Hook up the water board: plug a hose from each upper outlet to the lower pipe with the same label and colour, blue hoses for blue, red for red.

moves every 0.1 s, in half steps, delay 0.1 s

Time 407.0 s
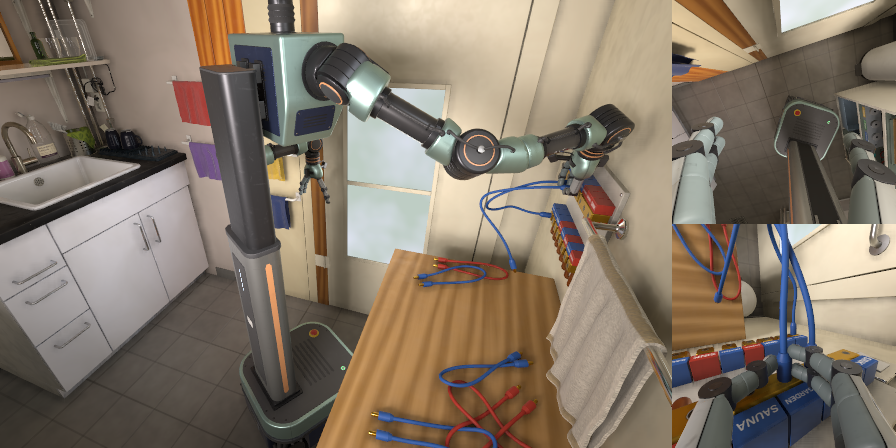C531 R662600468518585549526447581010t500486644i512512646m488514646e573561428 L477657580500600500576500435126t500575645i512426647m488426647e409597537

hold
R495496499
R499496498t500525485i500479489m500478489
Rt500507496i500496496m500495496
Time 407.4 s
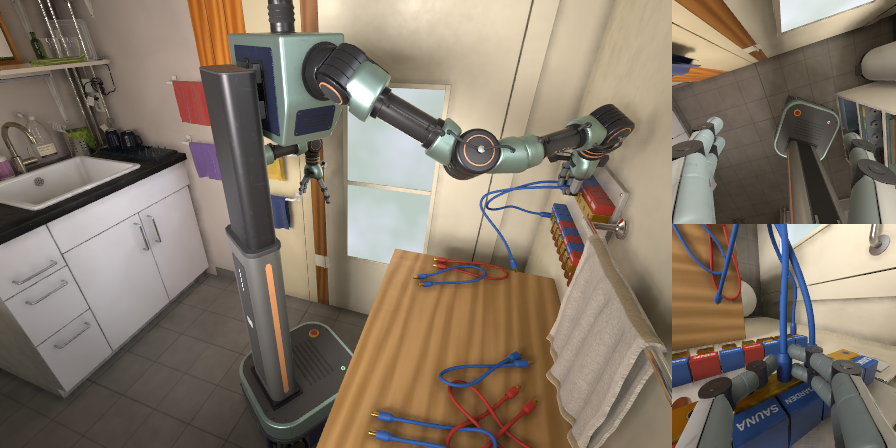C531 R662600468518585550526447581010t500486644i512512646m488514646e573561428 L477657580500600500576500435126t500575645i512426647m488426647e409597537

Rt500490501i500511500m500509500
Rt500487501i500514500m500512500
Rt500486502i500515501m500513501
R496494498t500492502i500508501m500507501
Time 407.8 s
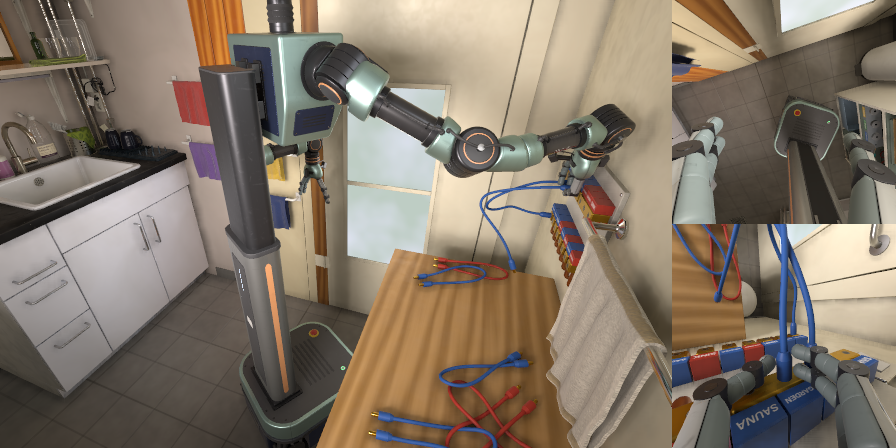C531 R662599468517585549526448581028t500477645i512522646m488522646e574560429 L476657580500600500576500435126t500575645i512426647m488426647e409597537

R493490497t500498500i500502500m500502500
R492484495t500501500
R488478491i500499500
R487470487
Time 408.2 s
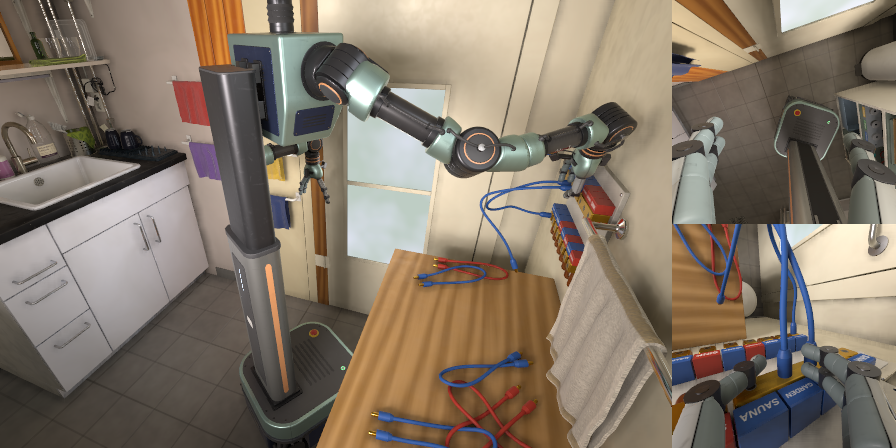C531 R662598467517585549526448581037t500472645i512527646m488526646e573560428 L476657580500600500576500435126t500575645i512426647m488426647e409597537

R483464480500502500500
R473464467504506502500
R460474456508512509500
R446504456513518518500
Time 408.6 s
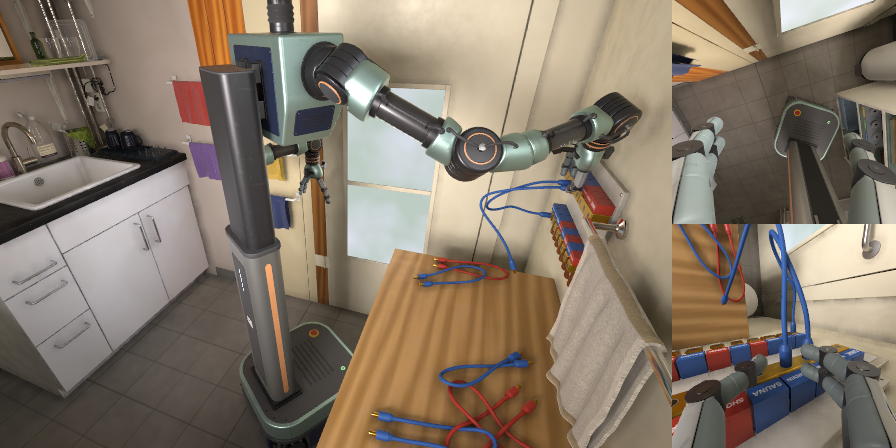C531 R659592463518585550528447580036t500473645i512526647m488526646e571559421 L476657580500600500576500435126t500575645i512426647m488426647e409597537

R434540463515526526500
R433564473519530528500
R433576482522534529500
R438584486524536528500
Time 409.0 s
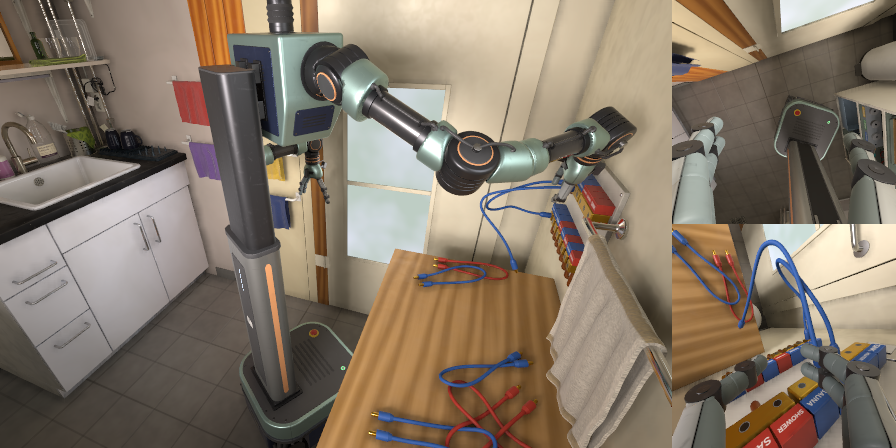C531 R645600455514581557553445565036t500473645i512526647m488526646e559557400 L476657579500600500576500435126t500575645i512426647m488426647e409597537

R442588488524538525500
R444594480523544523500
R447596469524548521500
R445596454525552522500
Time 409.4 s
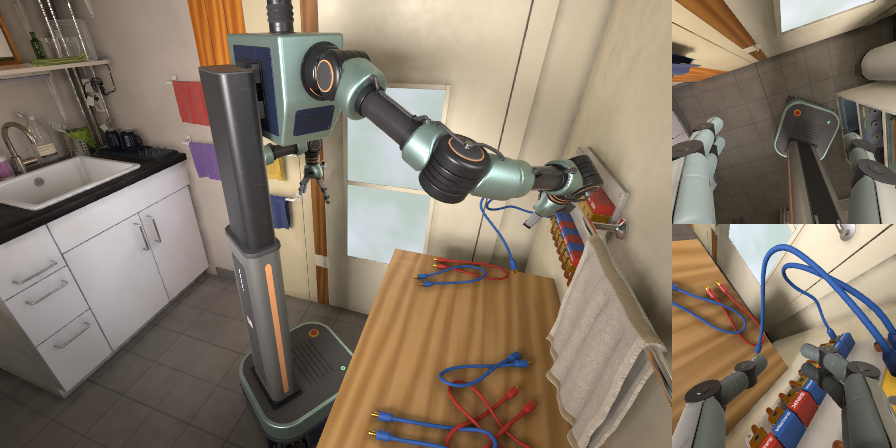C531 R636617453517574565575448541036t500473645i512526647m488526646e552555392 L476657580500600500576500435126t500575645i512426647m488426647e409597537

R445594442527554521500
R450582448526552517500
R465564465522546510500
R485544490515530505500
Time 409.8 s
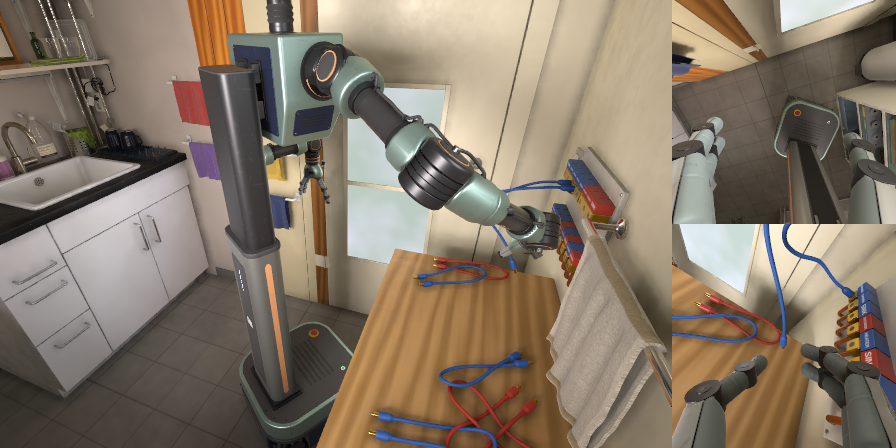C531 R625637442534564569590456496036t500473645i512526647m488526646e540556385 L476657579500600500576500435126t500575645i512426647m488426647e409597537

R497532511507516503500
R503514517
R502504508
hold
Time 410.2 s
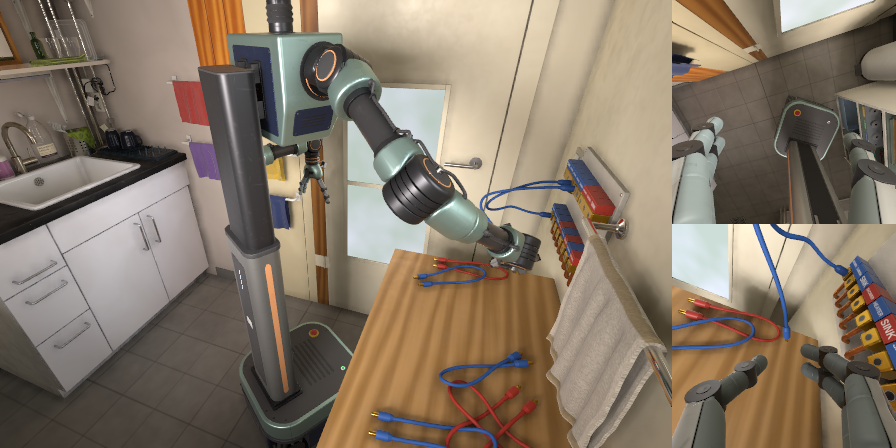C531 R624643442540562568590459484036t500473645i512526647m488526646e537562387 L476657580500600500576500435126t500575645i512426647m488426647e409597537

hold
R501508509502504496500
R506522522504508495500
R514538536506512494500
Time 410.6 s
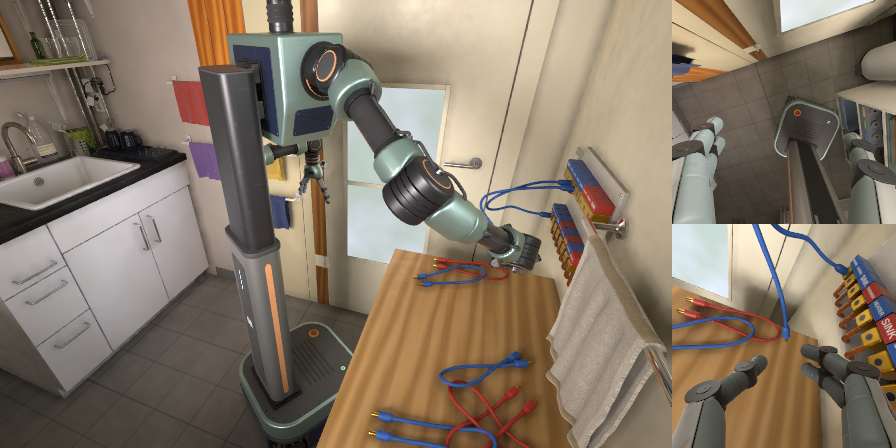C531 R625644443541561568589458484036t500473645i512526647m488526646e536564388 L476657580500600500576500435126t500575645i512426647m488426647e409597537

R520544546506512494500
R523546551506514494500
R522542549504512495500
R520532542501510497500
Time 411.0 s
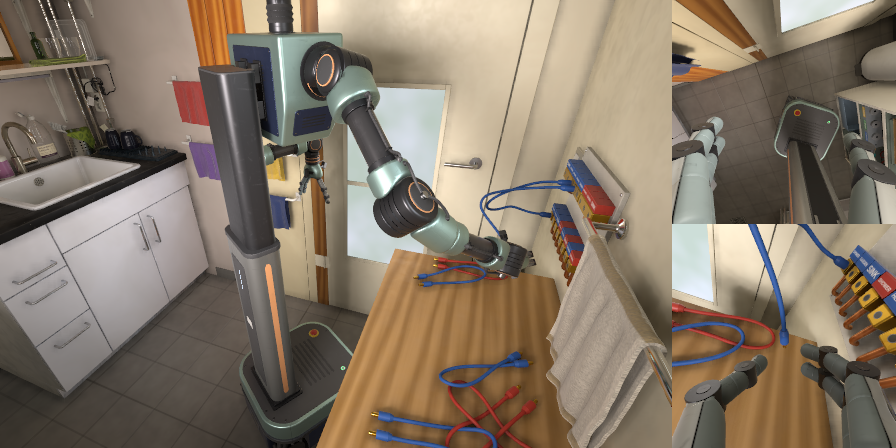C531 R629653451549556566586455474036t500473645i512526647m488526646e534578399 L476657580500600500576500435126t500575645i512426647m488426647e409597537

R514522531499508498500
R507510516
hold
R497498499
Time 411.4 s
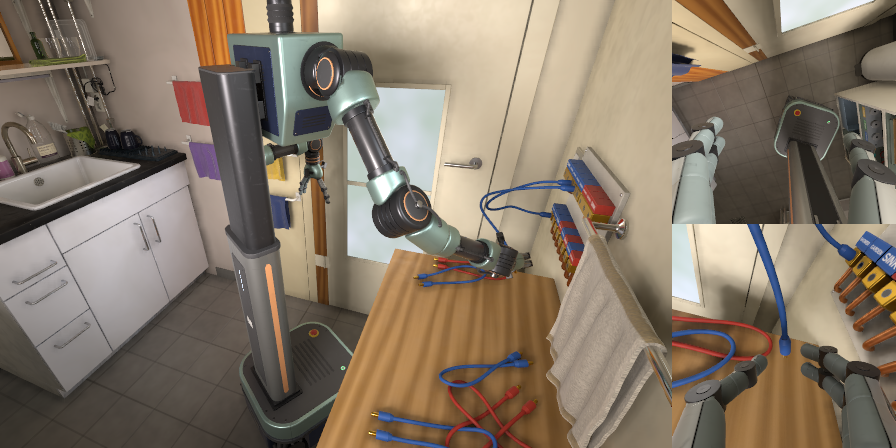C531 R633659458554555564584454469036t500473645i512526647m488526646e535585407 L476657580500600500576500435126t500575645i512426647m488426647e409597537

hold
R498498501
R503502505503498498500
R509506511506498499500
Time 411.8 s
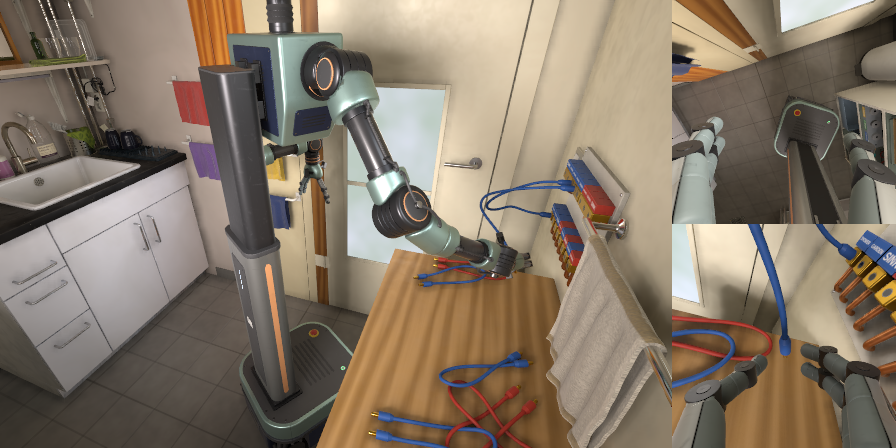C531 R633659458554555564583454469036t500473645i512526647m488526646e535585408 L476657580500600500576500435126t500575645i512426647m488426647e409597537

R511508514509498499500
R511508514508496498500
R509510515508496498500
R510508517506498499500
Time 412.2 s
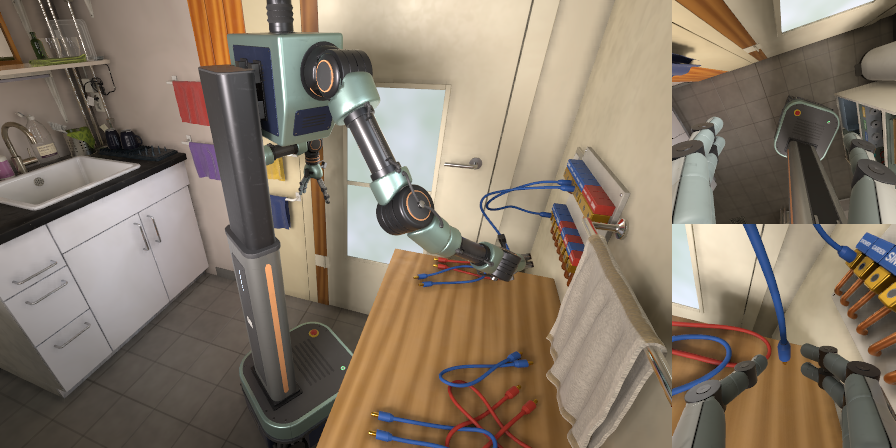C531 R635661461553551568584455469036t500473645i512526647m488526646e539587415 L476657580500600500576500435126t500575645i512426647m488426647e409597537

R513508518
R511510519502500499500
R510508517
R505506513
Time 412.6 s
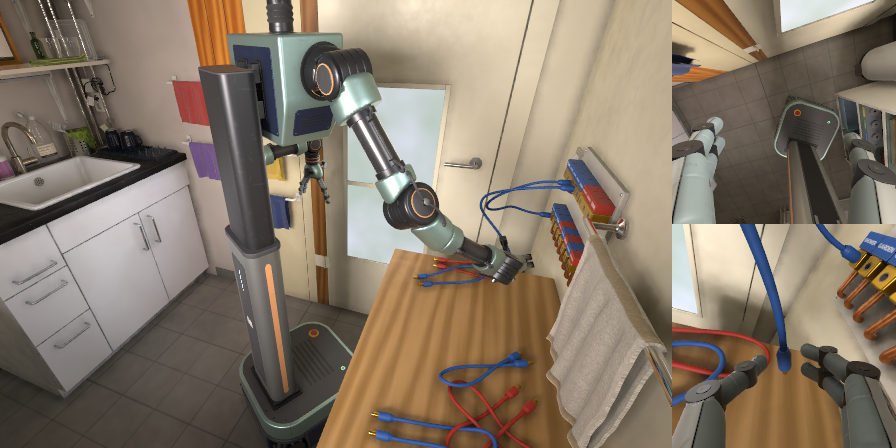C531 R638663464553549570584455468036t500473645i512526647m488526646e543588421 L476657580500600500576500435126t500575645i512426647m488426647e409597537

R501502506
hold
hold
hold
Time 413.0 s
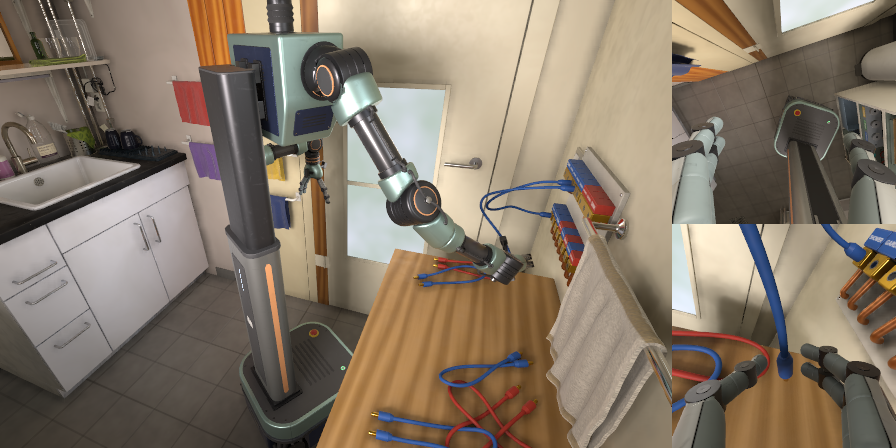C531 R639664466553549570584455468036t500473645i512526647m488526646e544588423 L476657580500600500576500435126t500575645i512426647m488426647e409597537

hold
R500498500
R502498499
hold
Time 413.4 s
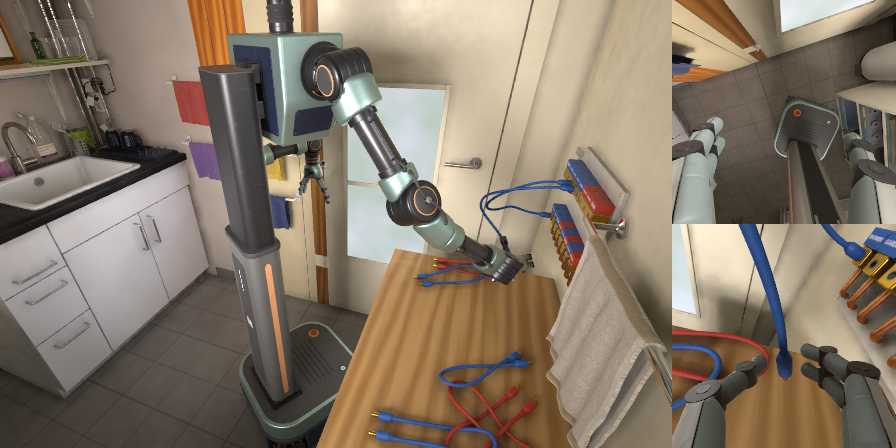C531 R639664466553549570584455468036t500473645i512526647m488526646e544588423 L476657580500600500576500435126t500575645i512426647m488426647e409597537

hold
hold
R497494502t500505500i500495500m500496500
hold
Rt500505500i500495500m500496500
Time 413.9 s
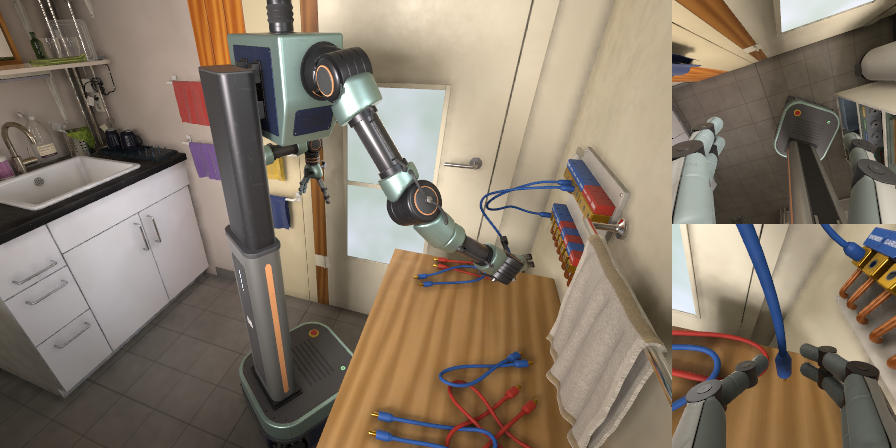C531 R639664466553549570584455468032t500475645i512524647m488524646e545588424 L476657580500600500576500435126t500575645i512426647m488426647e409597537

Rt500505500i500495500m500496500
Rt500505500i500495500m500496500
Rt500505500i500495500m500496500
Rt500505500i500495500m500496500
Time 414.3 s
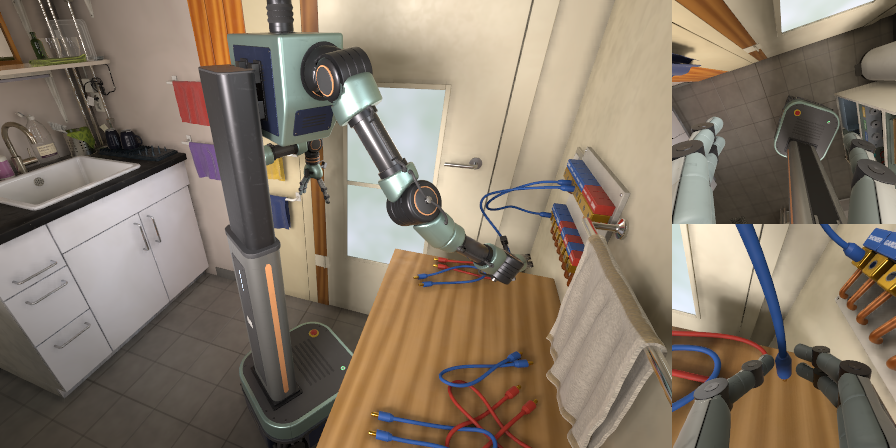C531 R639664466553549570584455468019t500482645i512518647m488519646e545588423 L476657580500600500576500435126t500575645i512426647m488426647e409597537

Rt500505500i500495500m500496500
Rt500505500i500495500m500496500
Rt500499500i500495500m500501500
Rt500513494i500490496m500491497
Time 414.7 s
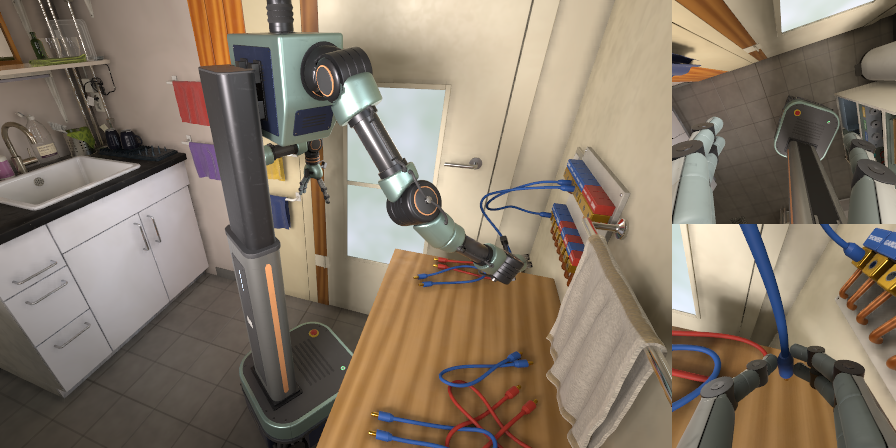C531 R639664466553549570584455468014t500485646i512514647m488517647e545588423 L476657580500600500576500435126t500575645i512426647m488426647e409597537

Rt500526485i500481490m500480491
Rt500535477i500473485m500472487
hold
Rt500532480m500473487
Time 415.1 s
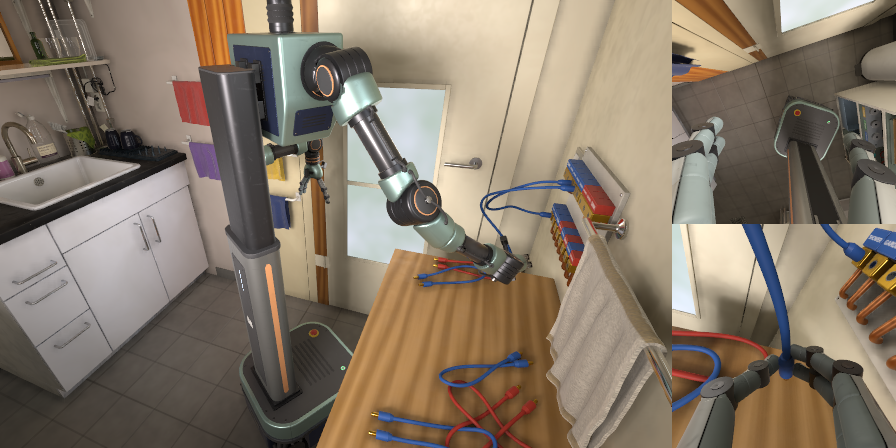C531 R639664466553549570584455468009t500488644i512512646m488516646e545588423 L476657580500600500576500435126t500575645i512426647m488426647e409597537

Rt500532480
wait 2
R498494501490496494500
R502492503479492489500
R505482501469486483500
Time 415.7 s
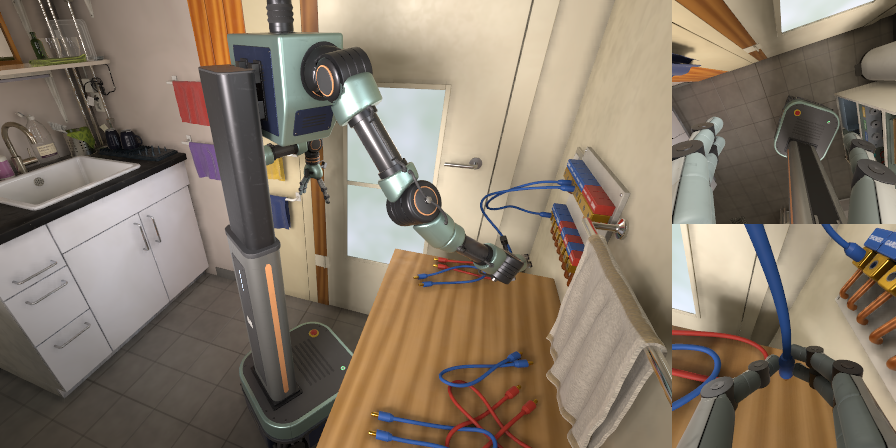C531 R639664466553551568583452472009t500488644i512512646m488516646e543588422 L476657580500600500576500435126t500575645i512426647m488426647e409597537

R510474501463482478500
R510474501460474472500
R508478505461466470500
R505482516460462468500
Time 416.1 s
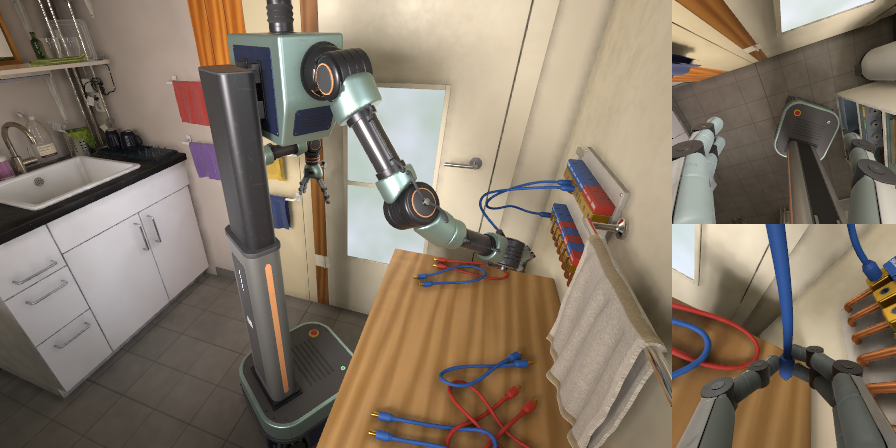C531 R641660466552558563577437494009t500488644i512512646m488516646e542587419 L476657580500600500576500435126t500575645i512426647m488426647e409597537

R507482531461464465500
R512476551460468461500
R517466567463474457500
R525448578469480451500
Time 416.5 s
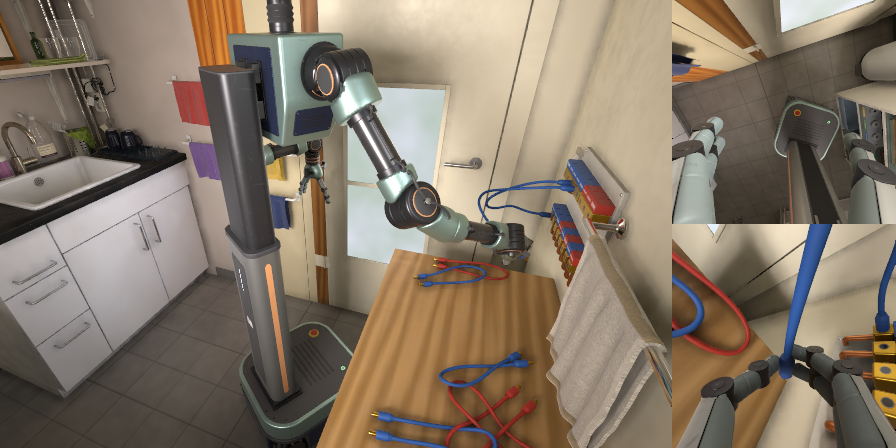C531 R644657472552563558557424532008t500488644i512512646m488516646e543588420 L476657580500600500576500435126t500575645i512426647m488426647e409597537

R530436578473484451500
R537432566480488454500
R542438552486492462500
R544454527494496474500
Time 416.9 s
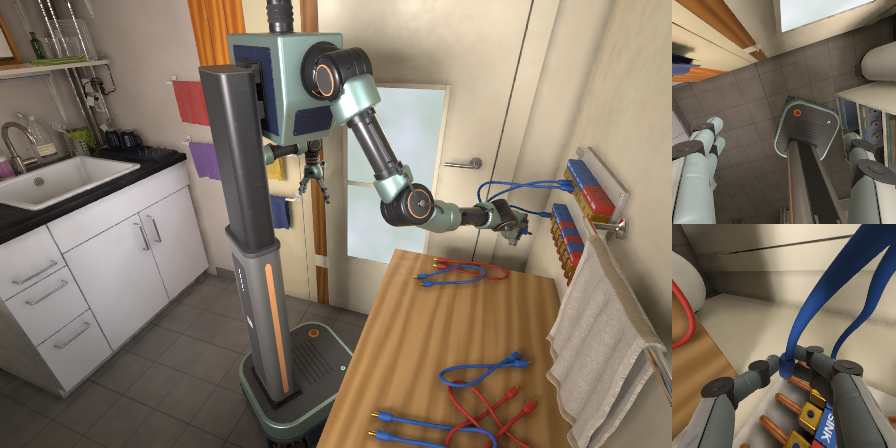C531 R651645487565555553525419553008t500489644i512512646m488516646e542591428 L476657580500600500576500435126t500575645i512426647m488426647e409597537

R541470510498498485500
R524486497499500494500
hold
hold
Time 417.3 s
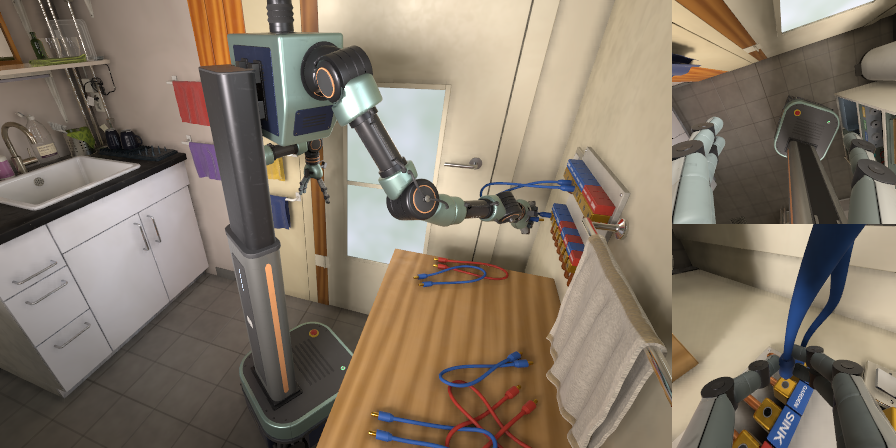C531 R659639491570548553513418556008t500489644i512512646m488516646e546590432 L476657580500600500576500435126t500575645i512426647m488426647e409597537

hold
hold
R498498501
hold
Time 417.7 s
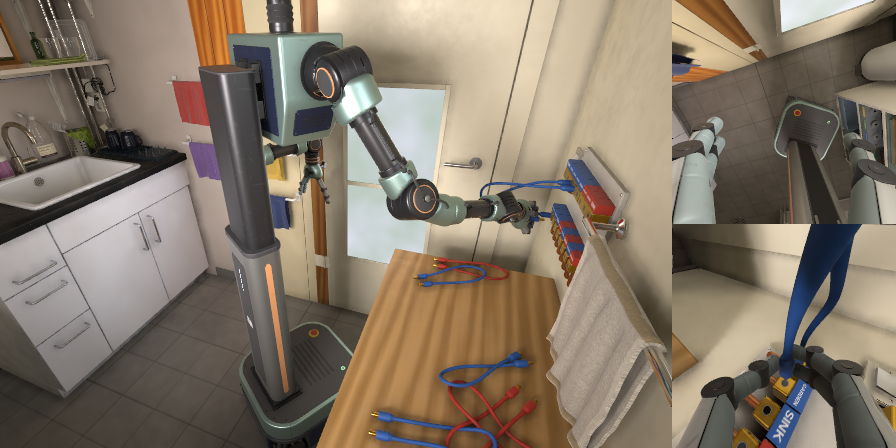C531 R659638490570548553513418556008t500489644i512512646m488516646e546590432 L476657580500600500576500435126t500575645i512426647m488426647e409597537

R498498504
hold
hold
hold
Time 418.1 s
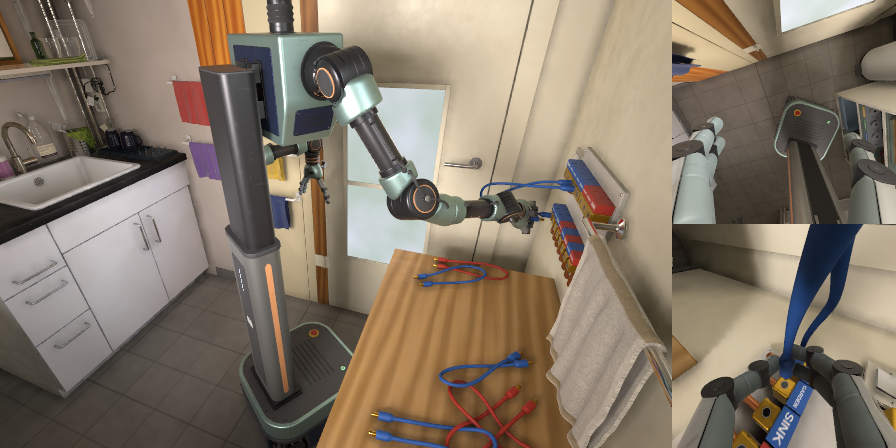C531 R659639491570548553513418556008t500489644i512512646m488516646e546590433 L476657580500600500576500435126t500575645i512426647m488426647e409597537

R507498496
R515498494
R520496490
R518496492
R516498493
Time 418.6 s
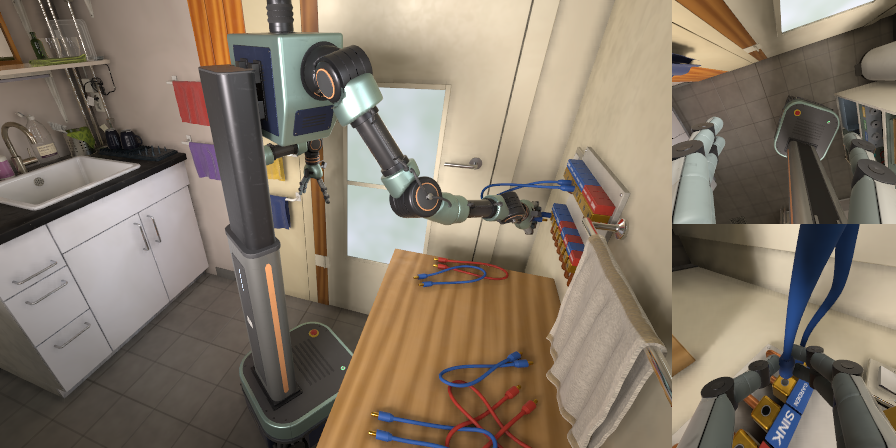C531 R662638490570548553513418556008t500489644i512512646m488516646e549589434 L476657580500600500576500435126t500575645i512426647m488426647e409597537

R515498494
R513498495
R516498495499500498500
R519498493499502498500
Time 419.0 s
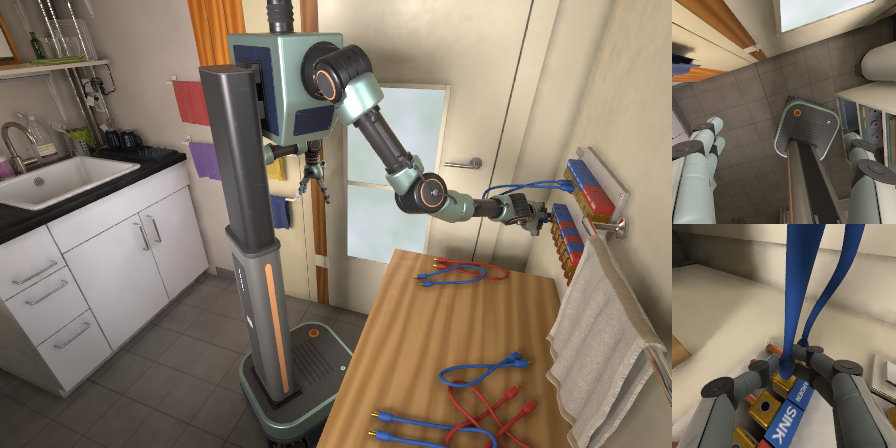C531 R665639488570548553513418556008t500489644i512512646m488516646e551587435 L476657580500600500576500435126t500575645i512426647m488426647e409597537

R524496490
R529496490
R529496490501502497500
R532496488
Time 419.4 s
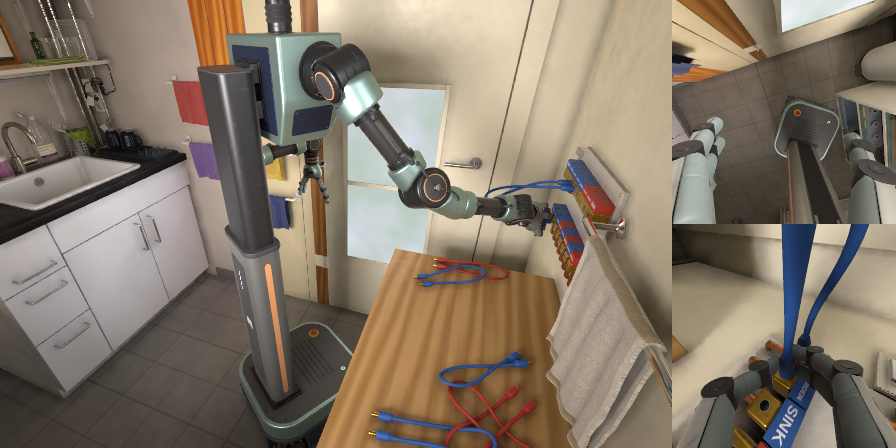C531 R668639488570548553513419557008t500489644i512513646m488516646e555585438 L476657580500600500576500435126t500575645i512426647m488426647e409597537

R536496486498504497500
hold
R524496490
R515496494499502498500
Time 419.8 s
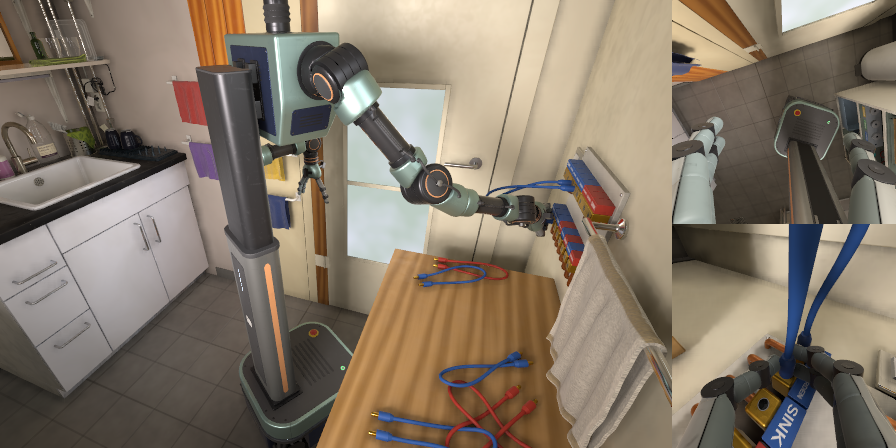C531 R669639487571547553512418557008t500489643i512513646m488516646e556584440 L475657580501600500576500435126t500575645i512426647m488426647e409597537

R502496496500500500500
R495496499
R489496502
R488496500500500500500
